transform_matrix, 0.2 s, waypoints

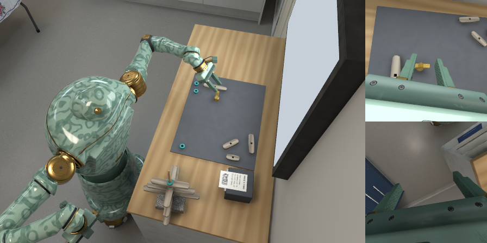R 338 -366 121, 0 0 -100, 9 100 0, 110. L 447 499 119, 69 3 -72, 5 -100 0, 40. Base. Camera 770 -401 1239, -28 47 -84, 87 49 -1
right matrix: -0.996 0.090 -0.001 0.338 0.090 0.996 0.001 -0.366 0.001 0.001 -1.000 0.121; gripper: 0.110
left matrix: 0.722 0.047 0.691 0.447 0.033 -0.999 0.034 0.499 0.692 -0.002 -0.722 0.119; gripper: 0.040
base: 0.000 0.000 0.000

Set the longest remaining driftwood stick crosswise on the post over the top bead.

right matrix: -0.996 0.090 -0.002 0.338 0.090 0.996 -0.005 -0.367 0.001 -0.005 -1.000 0.122
left matrix: 0.700 0.189 0.688 0.412 0.129 -0.982 0.138 0.560 0.702 -0.008 -0.712 0.084
base: 0.000 -0.001 -0.001
